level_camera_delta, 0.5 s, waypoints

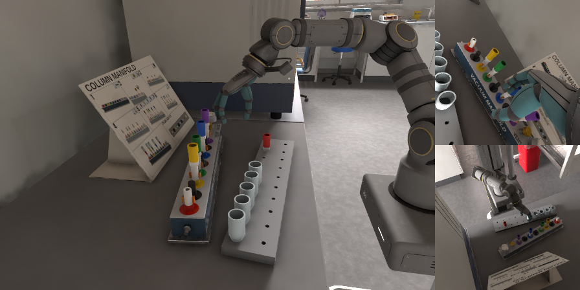R 32 257 670, -1 100 -1, -97 -2 -23, 46, tips 13 10 105, 21 68 105, 6 68 105. Base. Camera 431, -2 44 90, 100 4 0

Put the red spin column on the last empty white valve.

R600583614501513498499t500501500i499499500m500499500 B500500500
